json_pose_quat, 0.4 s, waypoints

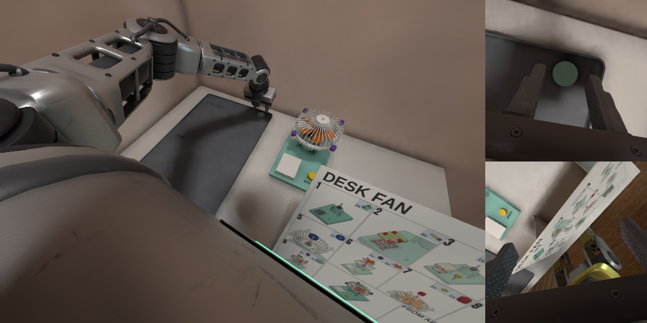R 325 -270 456, 0 0 -100, -58 -82 0, 110. L 624 272 57, 37 4 -93, 10 -100 0, 44. Base. Head 32 57. Camera 99 37 511, 46 29 -84, 53 -85 0
{"right": {"position": [0.325, -0.270, 0.456], "rotation": [0.001, -0.953, 0.304, -0.001], "gripper": 0.110}, "left": {"position": [0.624, 0.272, 0.057], "rotation": [0.012, -0.980, -0.047, -0.191], "gripper": 0.044}, "base": [0.000, 0.000, 0.000], "head": [0.560, 0.997]}

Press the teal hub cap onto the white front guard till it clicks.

{"left": {"position": [0.627, 0.272, 0.046], "rotation": [0.012, -0.980, -0.048, -0.191]}}
